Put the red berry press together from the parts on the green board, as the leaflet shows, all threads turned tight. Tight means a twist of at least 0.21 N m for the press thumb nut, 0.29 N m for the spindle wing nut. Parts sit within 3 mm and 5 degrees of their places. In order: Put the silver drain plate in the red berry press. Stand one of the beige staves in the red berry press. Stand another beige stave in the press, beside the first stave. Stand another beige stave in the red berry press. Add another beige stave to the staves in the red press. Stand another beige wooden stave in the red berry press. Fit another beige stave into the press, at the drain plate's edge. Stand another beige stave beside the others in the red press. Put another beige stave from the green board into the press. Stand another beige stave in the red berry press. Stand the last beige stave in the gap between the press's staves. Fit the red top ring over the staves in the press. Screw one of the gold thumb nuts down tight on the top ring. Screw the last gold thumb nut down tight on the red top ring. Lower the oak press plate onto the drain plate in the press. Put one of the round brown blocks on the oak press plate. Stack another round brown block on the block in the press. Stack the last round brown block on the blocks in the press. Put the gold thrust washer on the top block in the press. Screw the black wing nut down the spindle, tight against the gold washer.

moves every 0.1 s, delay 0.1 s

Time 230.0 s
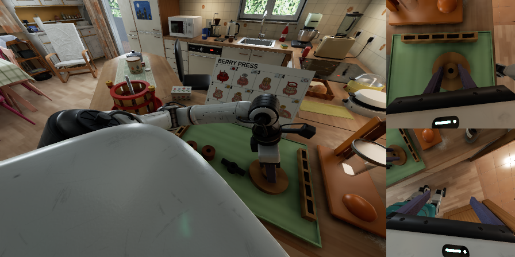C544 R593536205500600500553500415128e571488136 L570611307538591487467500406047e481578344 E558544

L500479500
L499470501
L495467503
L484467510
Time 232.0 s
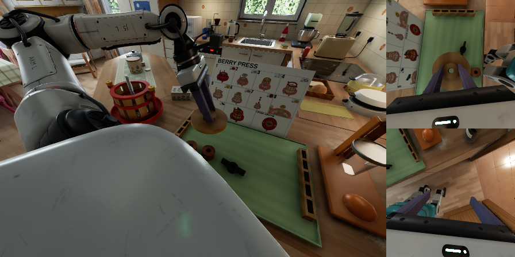C544 R593535205500600500553500415128e571488136 L515572342539591490475500403047e415517335 E558544

L454486528500498501500
L454486528500498501500
L454486528500498501500
L455485528500498501500
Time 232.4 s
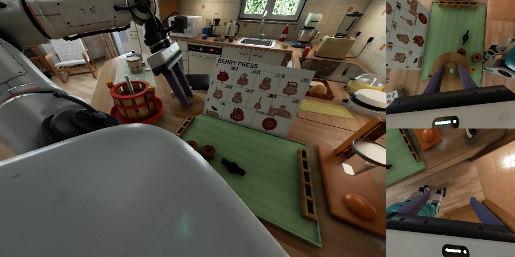C544 R593535205500600500553500415128e571488136 L496566354541591491478500402047e405513321 E558544

L455485528501498501500
L454485528501498502500
L454485528500498502500
L455485529500498501500
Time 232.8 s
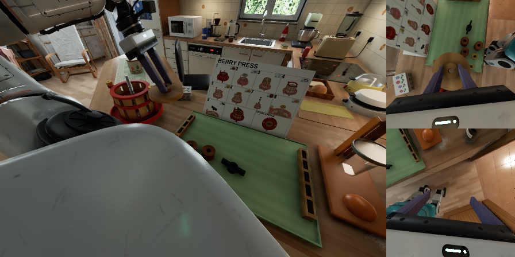C544 R593535205500600500553500415128e571488136 L476559367541591493481501402047e401513315 E558544

L455486529500498501500
L455487528
L455489529500498502500
L455492529
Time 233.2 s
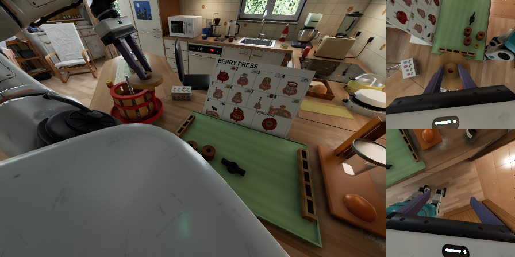C544 R593535205500600500553500415128e571488136 L456552379541591493483500401047e402513316 E558544

L456497528500498501500
L461502525500498501500e512499515
L471503519e512497513
L482503512500499502500
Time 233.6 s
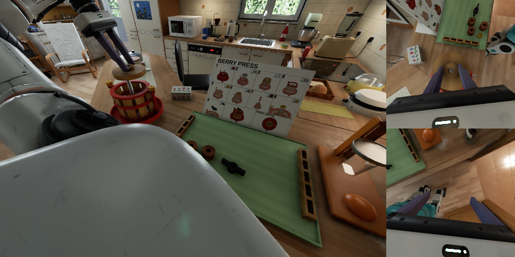C544 R593535205500600500553500415128e571488136 L437551391542591495486501401047e407513323 E558544

L492502506
hold
hold
L500501500
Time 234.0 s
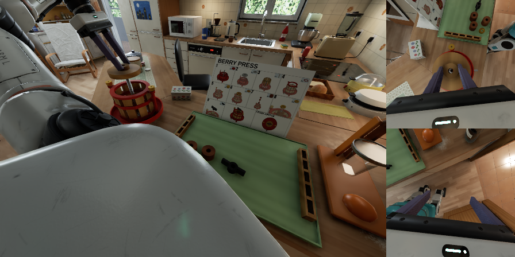C544 R593535205500600500553500415128e571488136 L432551394540591495487500401047e409512326 E558544

L500505499
L500510499
L500513499
L500516500
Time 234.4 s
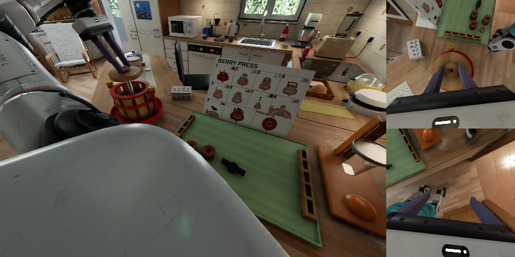C544 R593535205500600500553500415128e571488136 L432555394540592495487500401047e408513325 E558544

L500524500
L500533500
L500539500
L499541500
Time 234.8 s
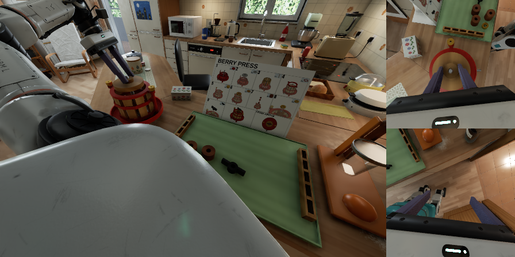C544 R593535205500600500553500415128e571488136 L432567394540591495487500401047e405517324 E558544

L499541500
L500541500
L500538500
L500532500
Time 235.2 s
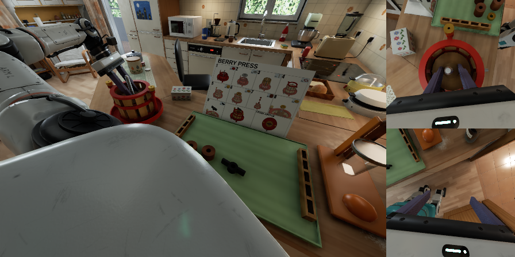C544 R593535205500600500553500415128e571488136 L432585394540591495487500401047e403522322 E558544

L500523499
L500515499501500500510
L500507500
hold
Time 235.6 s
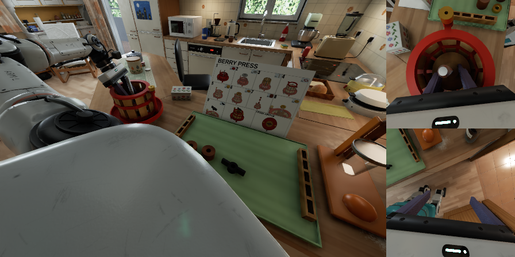C544 R593535205500600500553500415128e571488136 L432595394540591496487501401047e402525322 E558544

hold
hold
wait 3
L500491500
L500479500
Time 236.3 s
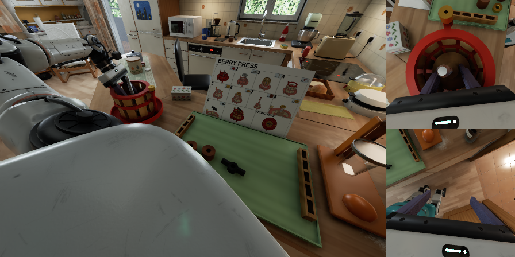C544 R593535205500600500553500415128e571488136 L432595394540591496487501401057e402525322 E558544

L499466500
L500459500
L502462500
L506470499499501501500
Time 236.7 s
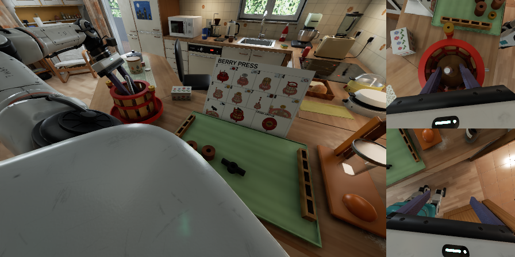C544 R593535205500600500553500415128e571488136 L432581394540592496487501401057e403521322 E558544

L518479497500502502500
L531487495500504503504e503496502
L541493492501505505500e504496505
L547498489501506506509e505496505
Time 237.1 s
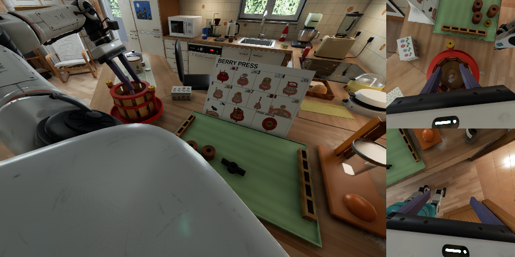C544 R593535205500600500553500415128e571488136 L439571393537593495484501401057e404518323 E558544

L547505485501506505500
L545513483501506505506
L542518480501506505500
L541522477501507505504
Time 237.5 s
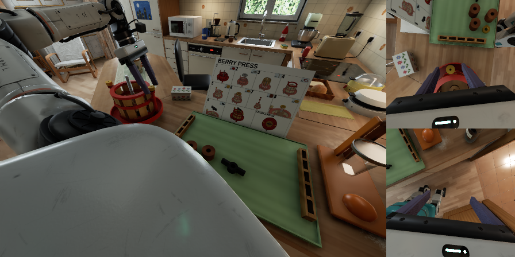C544 R593535205500600500553500415128e571487136 L459573387528596494475501403070e406516325 E558544

L539523474502507505500
L537523472502506506500
L535522469502506506500
L532522466501506505500
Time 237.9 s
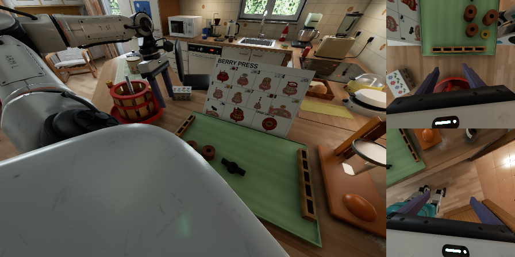C544 R593535205500600500553500415128e571487136 L477583376518598494466501406074e409516329 E558544

L529522464502506505500
L527522462502506505500
L525523460502506505500
L522523459502506504500
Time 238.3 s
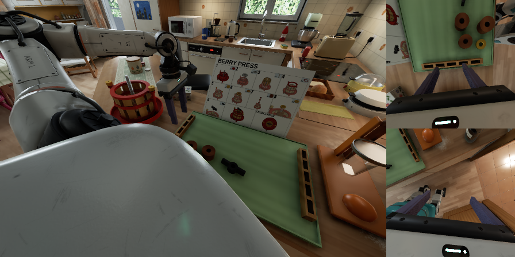C544 R593535205500600500553500415128e571487136 L490593360509600496457500410074e414519335 E558544

L518522460502506504500
L515520463502505504500
L510515472501503503500
L506510482500502501500
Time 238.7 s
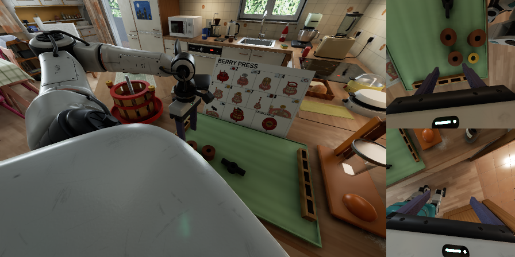C544 R593535205500600500553500415128e571488136 L498603342501600500450501413074e422529343 E558544

L503505491
L501502497
hold
hold
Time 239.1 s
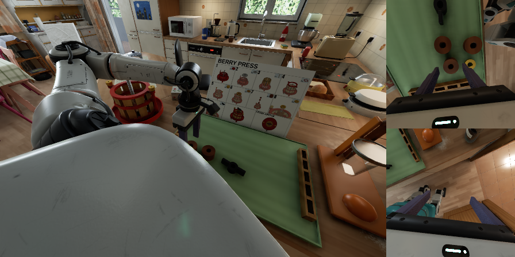C544 R593535205500600500553500415128e571488136 L500606337501600500448500414074e425533345 E558544

L500509499500500501496
L500517499500500501491
L500519500
L500516501
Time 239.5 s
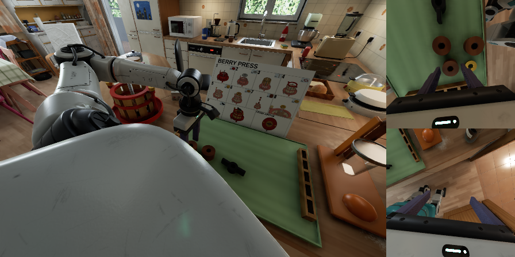C544 R593535205500600500553500415128e571488136 L500610337500600500448500414065e426534346 E558544

L500510500
hold
hold
L500499500500500500477
hold
